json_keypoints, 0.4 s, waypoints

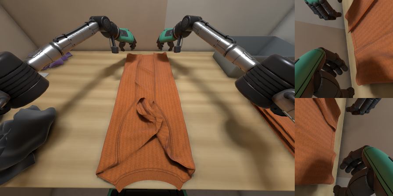R 829 -111 65, 55 -18 -82, 40 91 6, 36, tips 15 21 124, 21 72 125, 4 72 125, -12 73 122, -28 75 109. L 822 120 67, 56 18 -81, -40 91 -7, 36, tips 15 -21 125, 21 -72 125, 4 -72 125, -12 -73 121, -27 -75 109. Base. Head 0 34. Camera 213 0 347, 62 0 -78, 0 -100 0
{"right": {"points": [762.6, -89.2, 162.7, 817.3, -136.8, 63.1, 839.8, -85.5, 66.7], "thumb": [15.4, 21.1, 124.3], "index": [20.9, 72.1, 125.3], "middle": [3.9, 72.3, 125.3], "ring": [-12.2, 72.9, 121.9], "little": [-28.0, 75.2, 109.0]}, "left": {"points": [755.5, 98.2, 164.1, 811.0, 146.0, 65.0, 833.5, 94.5, 68.7], "thumb": [15.2, -20.9, 124.6], "index": [20.9, -72.2, 125.1], "middle": [4.0, -72.2, 125.1], "ring": [-12.5, -72.6, 121.3], "little": [-27.3, -74.7, 109.4]}, "base": [0.0, 0.0, 0.000], "head": [0.000, 0.602]}

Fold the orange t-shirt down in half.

{"right": {"points": [760.9, -97.1, 115.1, 818.4, -139.9, 14.8, 839.5, -88.3, 20.5], "thumb": [15.3, 21.2, 124.3], "middle": [3.9, 72.1, 125.2], "little": [-27.9, 75.3, 109.0]}, "left": {"points": [751.5, 102.2, 116.3, 808.8, 146.0, 16.4, 830.3, 93.9, 21.8], "thumb": [15.2, -21.0, 124.6], "little": [-27.3, -74.9, 109.4]}, "head": [0.003, 0.601]}
